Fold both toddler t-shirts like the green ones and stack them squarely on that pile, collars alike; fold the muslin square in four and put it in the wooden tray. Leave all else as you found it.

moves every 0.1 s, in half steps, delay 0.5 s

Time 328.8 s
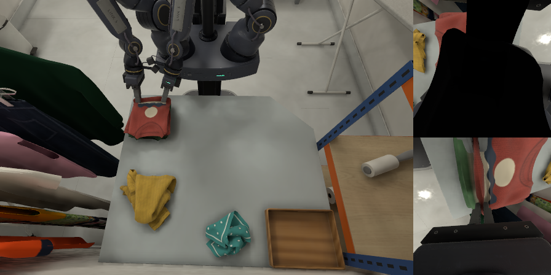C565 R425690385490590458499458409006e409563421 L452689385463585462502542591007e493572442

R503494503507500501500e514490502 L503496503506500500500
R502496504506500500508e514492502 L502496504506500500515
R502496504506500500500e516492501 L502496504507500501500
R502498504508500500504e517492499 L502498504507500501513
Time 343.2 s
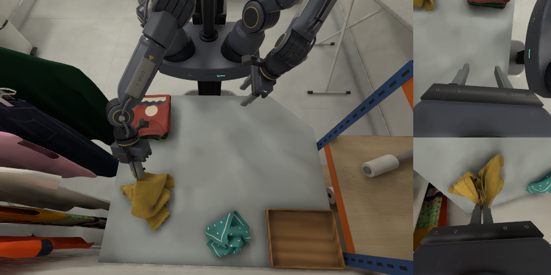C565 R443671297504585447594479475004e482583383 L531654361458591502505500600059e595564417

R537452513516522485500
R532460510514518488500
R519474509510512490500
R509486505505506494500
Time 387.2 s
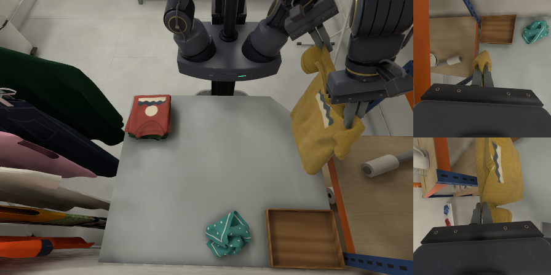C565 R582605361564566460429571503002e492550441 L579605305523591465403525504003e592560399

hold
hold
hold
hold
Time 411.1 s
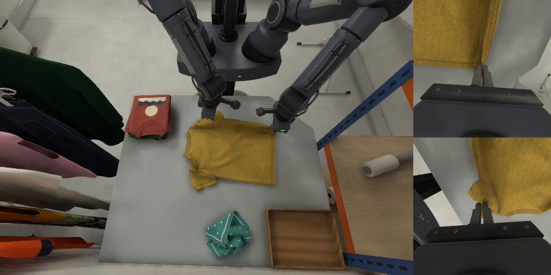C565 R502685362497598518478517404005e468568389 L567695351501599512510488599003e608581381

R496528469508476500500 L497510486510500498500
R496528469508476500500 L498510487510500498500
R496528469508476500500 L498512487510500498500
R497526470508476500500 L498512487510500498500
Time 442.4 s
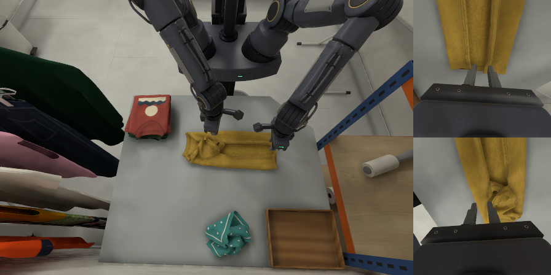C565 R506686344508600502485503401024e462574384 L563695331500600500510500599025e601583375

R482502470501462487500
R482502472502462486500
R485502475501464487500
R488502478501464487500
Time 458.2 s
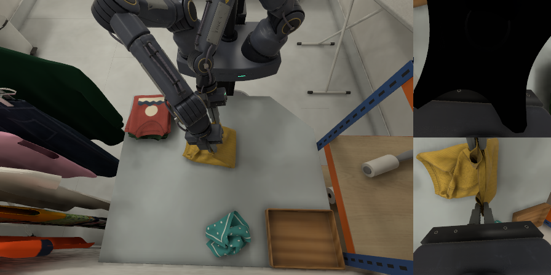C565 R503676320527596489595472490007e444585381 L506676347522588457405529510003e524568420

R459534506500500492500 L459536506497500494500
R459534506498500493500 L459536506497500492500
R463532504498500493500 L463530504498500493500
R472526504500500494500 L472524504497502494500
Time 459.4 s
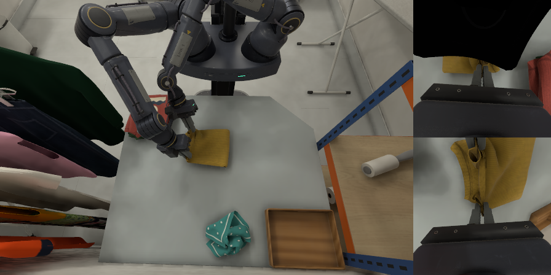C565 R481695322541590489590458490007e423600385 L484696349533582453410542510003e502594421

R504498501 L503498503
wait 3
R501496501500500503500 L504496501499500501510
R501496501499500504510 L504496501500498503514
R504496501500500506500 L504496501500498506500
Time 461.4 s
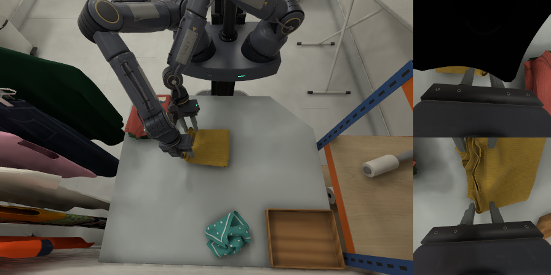C565 R479695322526596490596473490033e431593383 L482695350519587454404527510034e506589420

R483492503500500511500 L483492503502500513500
R487482502500500508500 L486482503500500508500
R490474502 L492474503
R494470503 L494470503
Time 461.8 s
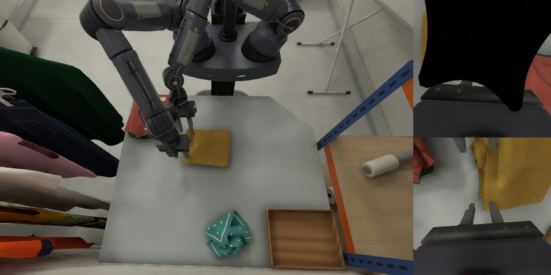C565 R473697322514599490598485490030e434591382 L476697350509589456402515510032e507588418

R497478503 L499478501
hold
hold
L501498501
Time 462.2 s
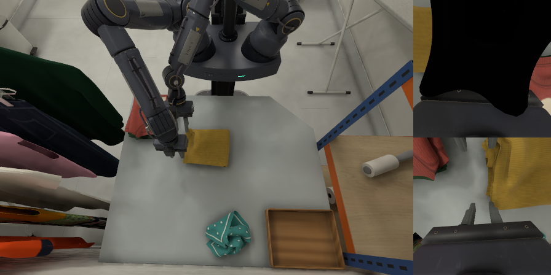C565 R469695323506599491599493490030e436589383 L472695351503590457401508510031e508587417

hold
R504496501 L503496503
R507490501 L506492503501500501500
R513484501 L510484501
R518478501 L517478499
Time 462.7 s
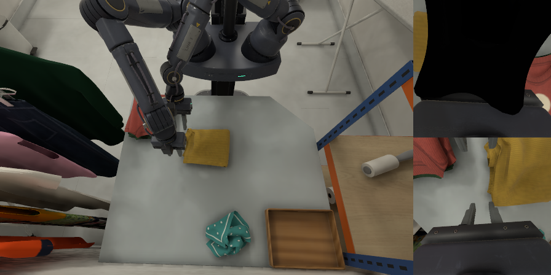C565 R468692323506599491599493490030e436587385 L471692351503590457401508510031e509585417

R524476501500500500503 L523476499500500500503
R528478499 L531478499
R535484497 L537482499
R542488496500502503500 L541490497500500503500
R551494495500502506500 L549496497503500506500
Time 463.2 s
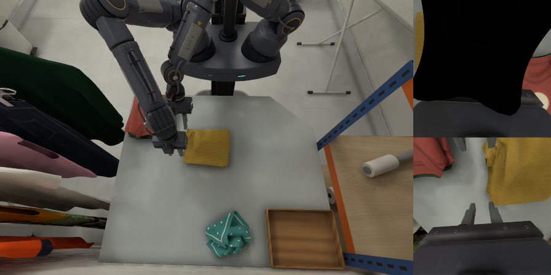C565 R470689323506599491599493490030e437585385 L473689351502590457401507510031e511582417

R563496493500500508500 L565498495505500510500
R578498493500500511500 L580498493506502511500
R587500491499500513500 L590500491505502513500
R592500490499500513500 L593500491505500513500
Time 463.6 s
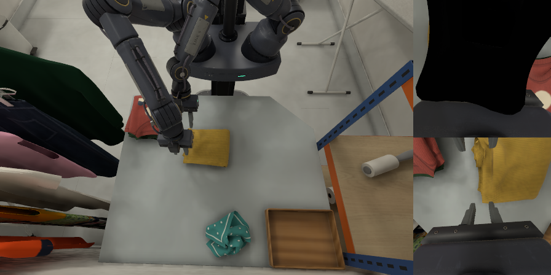C565 R477686322505599491599494489033e441584384 L480686350501591458401506510034e516577417

R594500489499502513500 L593502491506500511500
R585500491499502513500 L586502493506502511500
R575502493499500513500 L576502494506502511500
R556504495500500511500 L556504495505500510500
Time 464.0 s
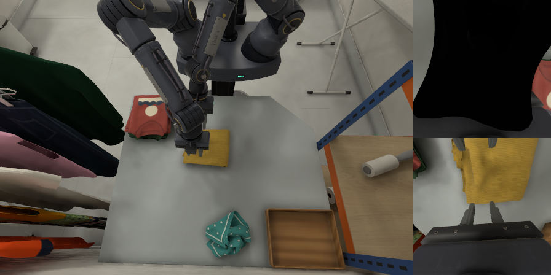C565 R490685320499600491599500489033e449584379 L493686348495592461401500511034e523572413

R541508497 L540508499502500507500
R524514498500500503500 L525514499502500504500
R516522501 L516522501
R510524501 L511524500
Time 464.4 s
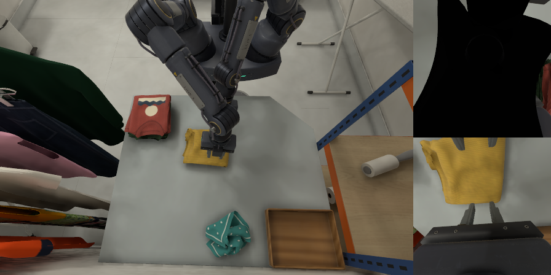C565 R508686318490599491599509488033e466587373 L511686346487593464401490512034e538566404

R506522503 L507522501
R501510501 L501512501
R501504501
hold
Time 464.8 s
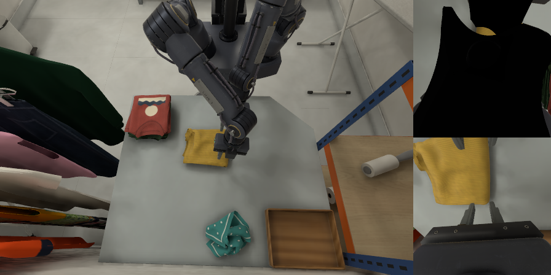C565 R515688317485599491598514488033e475591370 L519688345482592466402486512034e548565397

L501498501
hold
R500502503 L500502503
R500508503 L500508503
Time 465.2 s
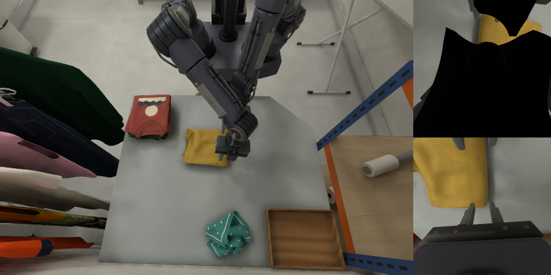C565 R516692317485599491598514488033e477593369 L520692345483593466402486512034e547567394

R499516504 L500516503
R499522504 L500520503
R499524504 L500522506499500499500
R500524506 L500522506
R500522506499502501500 L500522506
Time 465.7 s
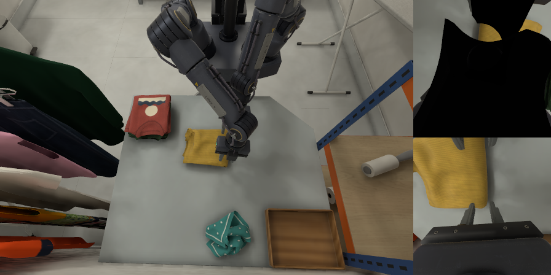C565 R517693317486599491598513488033e477594369 L520693345483593466402486512034e547567394

R499520504 L500518503
R500512503 L500512503
hold
hold
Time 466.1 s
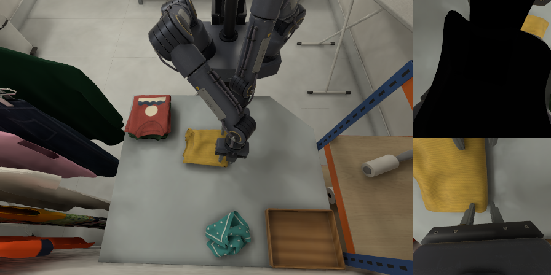C565 R516698317486599491598513489033e478596367 L520698346483592466402486512034e542571392

hold
hold
hold
L500500503
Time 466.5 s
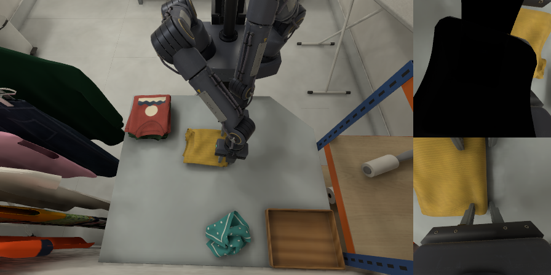C565 R516701318485598491598514488033e479598367 L520701346483592466402486512034e540573391

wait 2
L499500501
hold
R501500501
R501502501 L501500501
L500502500
R499502501
R499502501 L499502501
R499504501
L500502500
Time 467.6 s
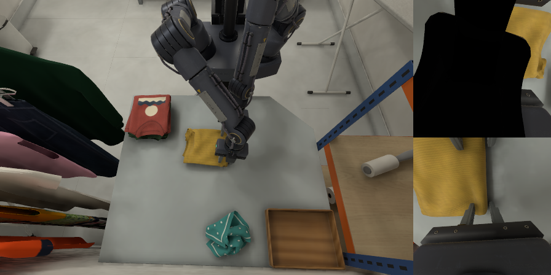C565 R516701318485598491598514488033e479598367 L520701346483592466402486512034e540573391

hold
R499502501
L499502501
R499502501500500500495 L499502501500500500495
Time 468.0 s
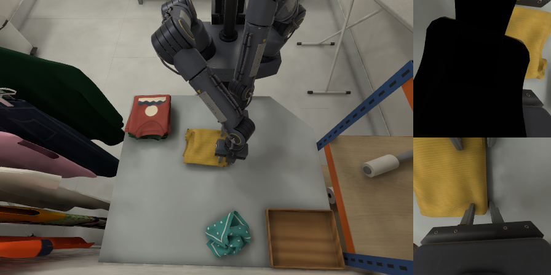C565 R516702318485598491598514488033e479598367 L519701346483592466402486512034e540573391

R499502501 L499502501
R496504502500500500489 L496502502500500500489
R493502502 L494502500
R492502503500500500484 L496502502501500499492
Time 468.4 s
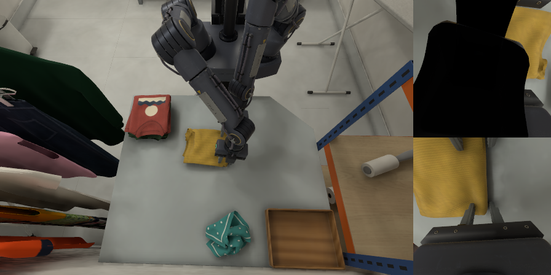C565 R516702318485598491598514488033e479598367 L519702346483592466402486512034e540574391

L494502503
R496504502501500499493 L496504502500500500493
R494504503 L496504502
R494504503500500500494 L494504503499500499495
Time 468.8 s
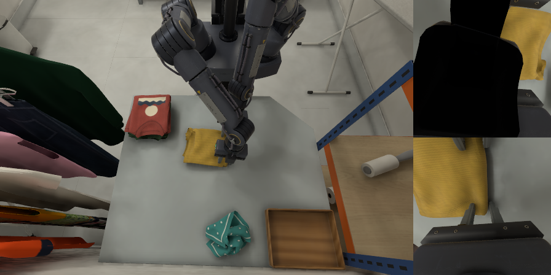C565 R516703318484598491598514488026e479598366 L519702346483592466402486512024e539574390

R493504502 L494502503
R492504503500500500495 L493502505500500500495
R492504503500500500495 L494504503501500501495
R492502503500500500495 L493504502
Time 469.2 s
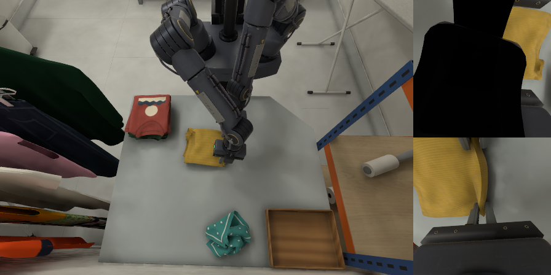C565 R514702318485598491598514488013e478598367 L518702346483592466402486512013e539574391

L494502503501500499500
R497504503
hold
L500504503
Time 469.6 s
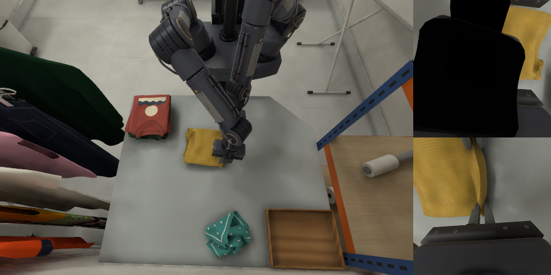C565 R514702318485598491598514488008e477598367 L517702346483592465402486512007e538574392

hold
hold
hold
R494500503 L496500504
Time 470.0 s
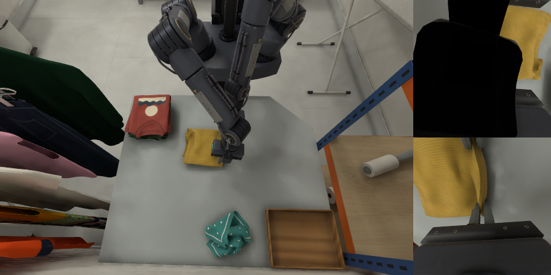C565 R513702318485598491598514487008e477598367 L516701346483592466402486512007e537574392

R490494505 L492494503
R485488505 L486488503
R480482504 L482482505
R477476504 L477474504
R476470505 L475470504
R475464504 L473466505
R472460504 L472462507
R472458504 L470458505
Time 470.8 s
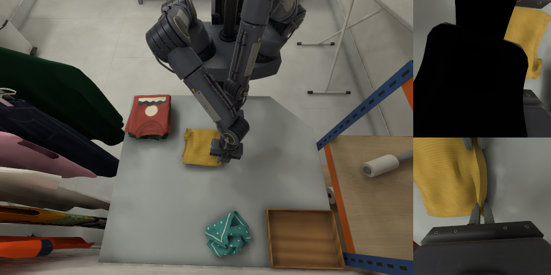C565 R511701318485598491598514488007e476596367 L515700346483593466402487512006e537573393

R470458505 L472456504
R472456504 L473456502
R475456504 L475456504
R475454504 L475454504
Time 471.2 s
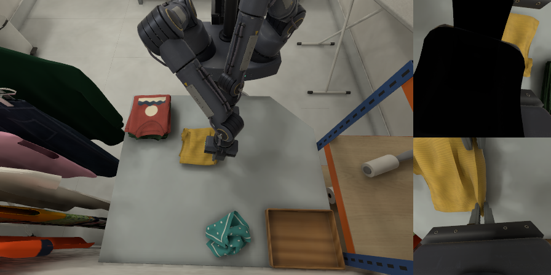C565 R506695319485598491598514487007e471592370 L510695347483593466402487512006e537570397

R476452505 L477452504
R476448505500502500500 L477448504499502501500
R477444504 L479446505500504500500
R477444504500504500500 L480446504500504500500
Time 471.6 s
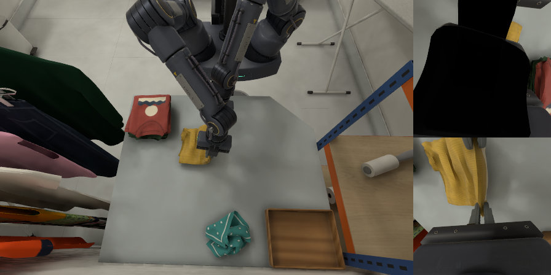C565 R500687319485598491598514488007e466586374 L504686347483593466402487512006e539566402

R477446504500506500500 L483446503500504500500
R476448502500506500500 L483448503500506500500
R477450504500506500500 L483450503500506500500
R479452502501506501500 L485454502500506500500
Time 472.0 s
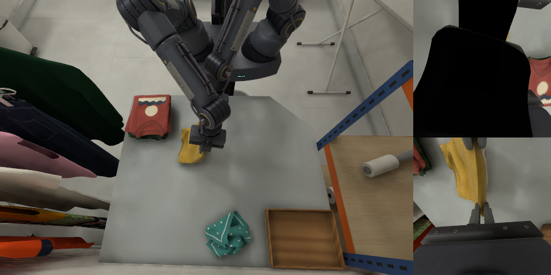C565 R495677320485598491598514487007e461581379 L498676348483592466402486512006e541562407

R479454502501508501500 L487454502500508500500
R479458502500512500500 L490456499500512500500
R477460501500516500500 L493460496500516500500
R473458497499522501500 L494460492500522500500
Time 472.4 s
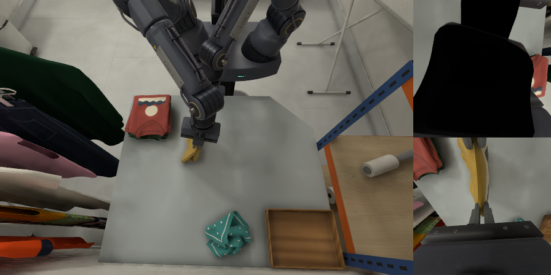C565 R489665320485598492598514483007e457575385 L494664348482593467402486516006e547558411

R472460495500526500500 L495462490500526500500
R472462495500528500500 L498462485500528500500
R472466495500530500500 L499466483500530500500
R472468495499532501500 L499468483500532500500
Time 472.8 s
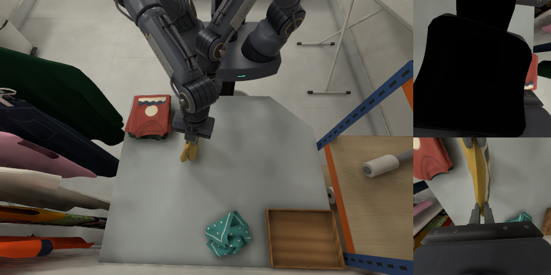C565 R485656320484599493596514477007e455572388 L491655348479593468404487523006e552557411

R472474495501532501500 L499474483500532503500
R472480498501530501500 L498480482500530503500
R473486500500530500500 L498484482500530500500
R475488501499528501500 L495488485500528500500
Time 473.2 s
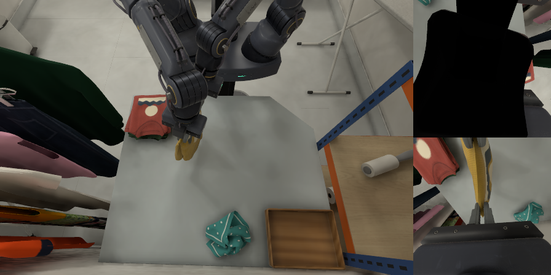C565 R479649319483599496591514462007e455571390 L490648346475593472408487538006e557556408

R475490501499528501500 L495490485500528500500
R476490499500528500500 L495492482500528500500
R475492501500528500500 L494492480500528500500
R476492502500528500500 L494494480500528500500
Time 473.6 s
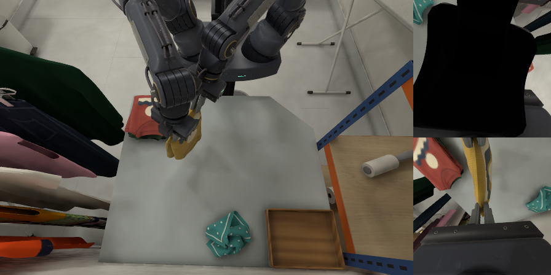C565 R473643318483598500580514442007e455571390 L490642341468592478419486558006e563558402

R476492502500530500500 L494494480500528500500
R479492502500528500500 L494492480500528500500
R477494504501528501500 L494492480499528501500
R479494505501528501500 L492494479499528501500
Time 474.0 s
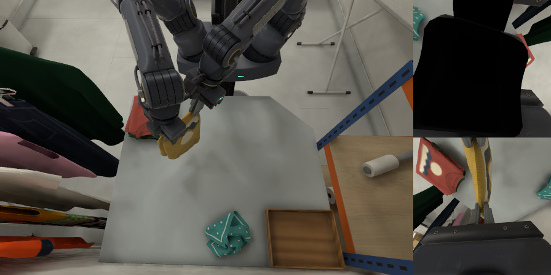C565 R467641318483598503565514426007e454571390 L488640337465592486435486574006e564562395

R480494504500530500500 L491494481500528500500
R480494504499530501500 L491496478500528500500
R479494505499528501500 L491496478500530500500
R482494505500528500500 L491496478500530500500
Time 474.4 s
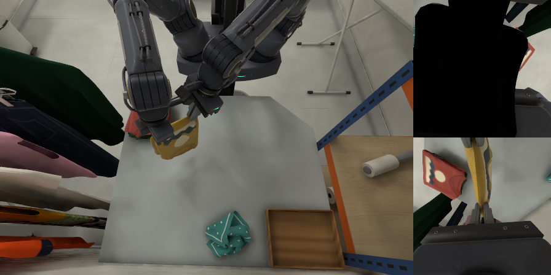C565 R463640318484598507551514415007e454571390 L487639333463593492449486585006e564565390

R483496506500530500500 L489496479500528500500
R485496505500528500500 L491498481500526500500
R487496505500524500500 L492498482500524500500
R490498505500520500500 L492498485500520500500
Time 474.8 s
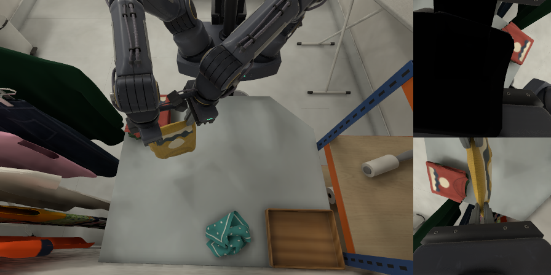C565 R458639318485598510532514406007e453572389 L485638328462592500467487593006e562571383

R493498505500518500500 L492498488500518500500
R494498503500514500500 L494498492499514501500
R496498504500510500500 L497498494499510501500
R499498504
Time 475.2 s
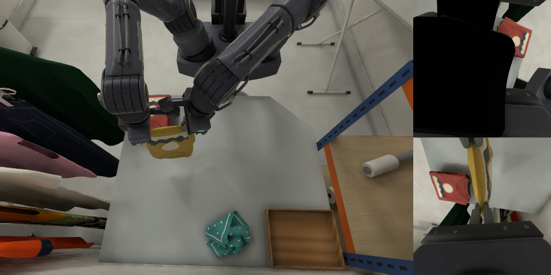C565 R454639319488598513512514402007e452572389 L482638323463593508487486598006e557579376

hold
L503498503500500500500
hold
hold
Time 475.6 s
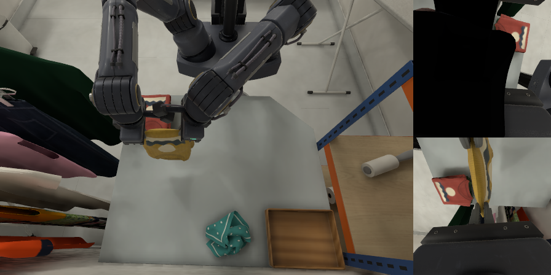C565 R452639319490598514499514401007e451573389 L480638320464592513501487599006e552586373

hold
hold
L503498503
hold
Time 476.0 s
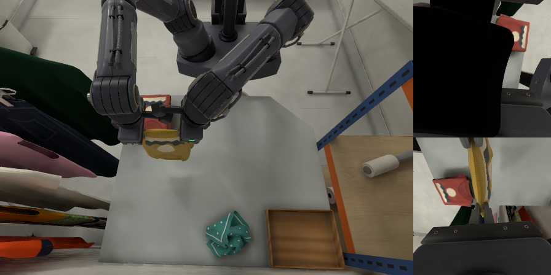C565 R452639319490598515498514401007e451573389 L480638319464592513502486599006e551587372

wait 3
L503498503
hold
B500499500
B498490500
L503498503 B495475500
B491460500
B490452500
B490450500
B491457500
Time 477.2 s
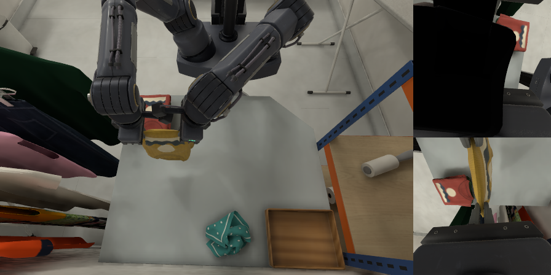C565 R452639319490598515498515401007e451573389 L480638319464592513502486599006e551587372

B494472500
B497487500
R508496500500500503500
hold
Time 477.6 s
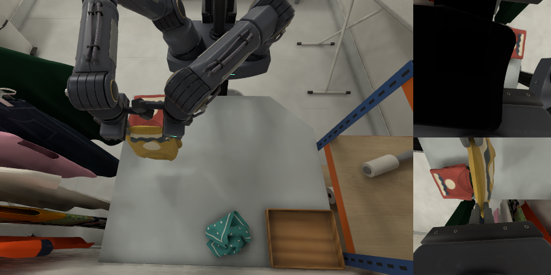C565 R435638324490598515498514401007e432573394 L463638324464592513502486599006e532587377

hold
hold
hold
hold
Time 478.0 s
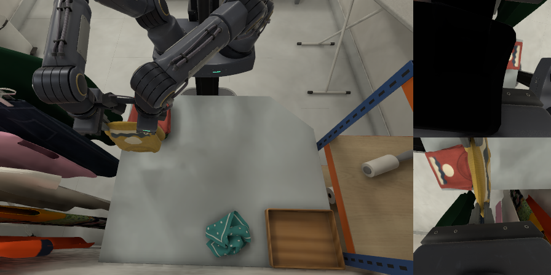C565 R424639326490598514498514401007e425573396 L453638326465593513502487599006e525587379

hold
hold
hold
hold
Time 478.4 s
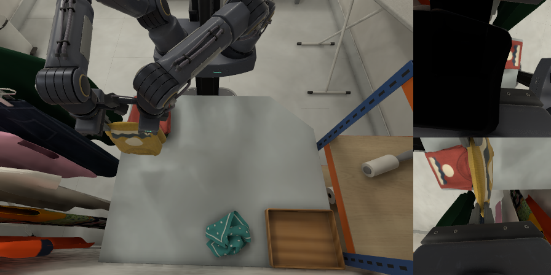C565 R425639326489598515498515401007e425573395 L454638326464592513502486599006e525587379

hold
hold
R501506501 L503506503
R502514504 L503514503
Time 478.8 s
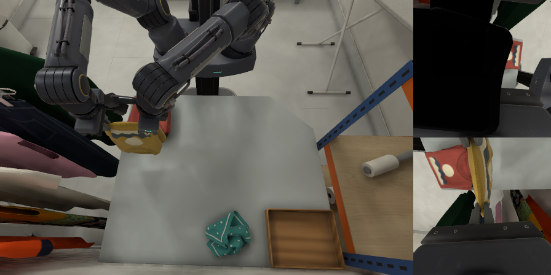C565 R425639326489598515498515401007e425573395 L454638326464592513502486599006e525587379

R502524504500502500500 L503524503500502500500
R503530503 L503532503
R503536503500502500500 L503536503500502500500
R502534504 L503534503
